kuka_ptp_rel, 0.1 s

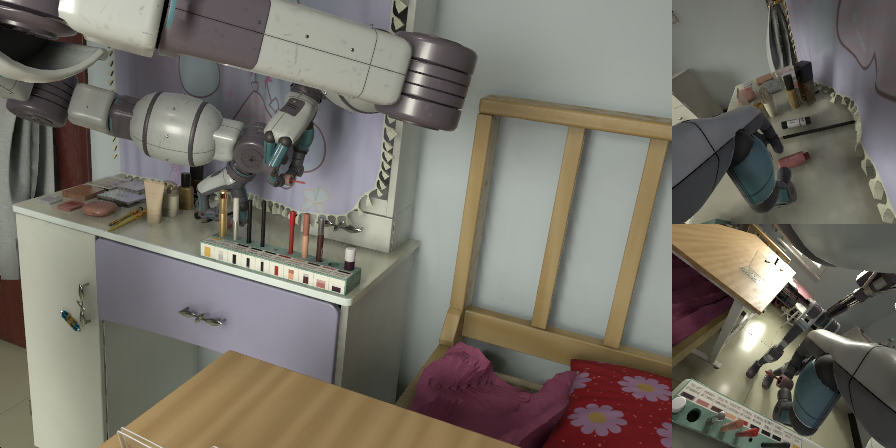R joints 95 44 -82 99 111 -105 -126, 581 -181 194, -1 12 -99, -100 -3 1, 6, tips 25 39 133, 27 75 135, 9 55 78. L joints 81 18 -84 82 38 -114 165, 729 72 15, 24 3 -97, 16 -99 1, 14, tips 24 -34 133, 26 -83 135, 8 -54 93. Torso joints 487. Base. Camera -440 -879 551, 82 46 -33, 51 -86 8

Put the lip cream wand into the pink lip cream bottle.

R: GRIP(0.0)
L: PTP_REL {A1 -0.12, A2 -0.02, A3 -0.03, A4 -0.19, A5 -0.12, A6 0.21, A7 -0.05}
L: GRIP(14.5)
